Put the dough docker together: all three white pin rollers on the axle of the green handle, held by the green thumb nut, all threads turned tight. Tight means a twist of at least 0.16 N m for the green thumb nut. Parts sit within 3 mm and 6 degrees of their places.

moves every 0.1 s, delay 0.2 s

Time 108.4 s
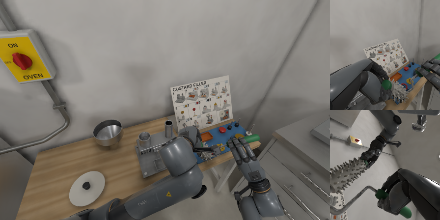C539 R568612330484486598452415480019t517525623i525560625m506560625r486561621e566627207 L534611328546587517506516401026t517475623i525433625m506432624r487460566e445625266

Rr499496498 Lt503472490i499514495m500513495
Rr499496498 L500500499505511502500i499514495r500500497
Rr499496499 L499500499515530506500t503476492i499514496r500500497
Rr499497499 L498500499523543508500t502478493i499513496m500511496r500500497e437478520
Rr499496499 L497500500526547508500t503475491i499515495m500513495r500500497
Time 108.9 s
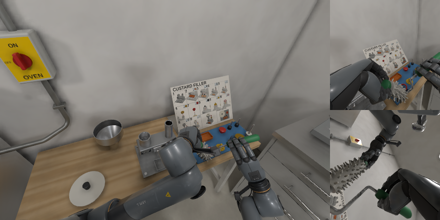C539 R568612330484486598452414480019t517525623i525560625m506560625r486561621e566627207 L534611328546587516494521403021t517472623i525435624m506435624r487460563e437623268

Rr499496499 L498500500526549509500t503471489i499516495m500514494r500500497
Rr499496499 L500500499525549509500t503470488i499517494
Rr499496498 L500499499523544508500i499517495m500514494r500499498
Rr499495498 L498499500518536506500
Rr499496498 L498500501515530505500
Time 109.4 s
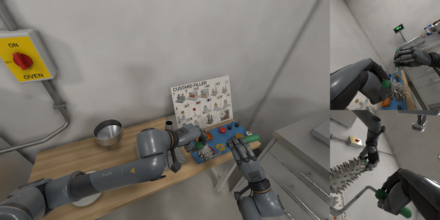C539 R568612329484486598452415480019t517525623i525560625m506560625r486561621e566627207 L534611328546587517422548460020t517472623i525435624m506435624r487460558e408596287

Rr499496499 L498500501513527505500r500499499
Rr499496499 L498500502512523504500
Rr499496499 L498499504511519504500e509446520
Rr499496499 L499500502510517505500e510476512
Rr499496499 L499500499509518505500e509504506
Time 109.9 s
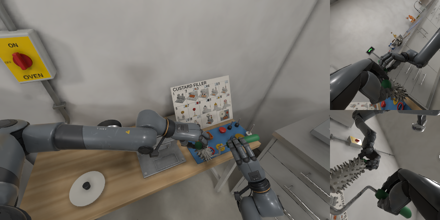C539 R568612329484486598452415480019t517525623i525560625m506560625r486561621e566627207 L533611329547587517412544516020t517472623i525435625m506435624r487458557e406562303

Rr499496499 L499500499509519504500
Rr499496498 L499500500514527505500t503474491i499515495m500513495r500499499
Rr499496498 L500500501520538508500t503472489i499516494m500514494
Rr499496499 L500499501524546510500t503475491i499515495m500512495
Rr499497499 L501499501526548510500t503472489i499516494m500514494
